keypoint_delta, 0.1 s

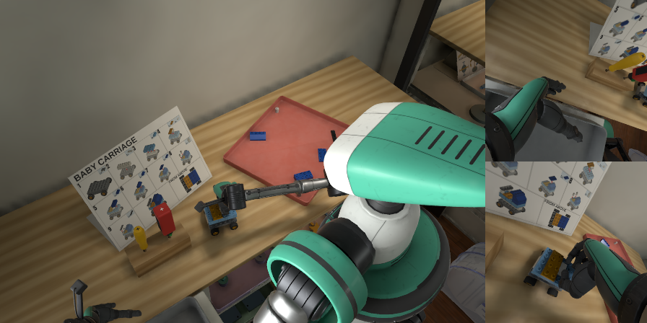R -70 1140 752, 0 100 1, -33 -1 94, 5, tips 17 33 108, 17 63 110, 7 43 74, -10 40 66, -21 39 59. L -312 1074 388, 66 64 39, 75 -57 -34, 96, tips 15 12 123, 21 -106 124, 4 -106 125, -13 -107 122, -28 -104 102. Base. Camera 1225, 0 77 64, 100 0 0

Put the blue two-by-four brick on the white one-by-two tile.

R500477500499500504502500496t500500499i500498498m500500499r500500500l500500500 L500500500t500500500i500500500m500500500 B500500500
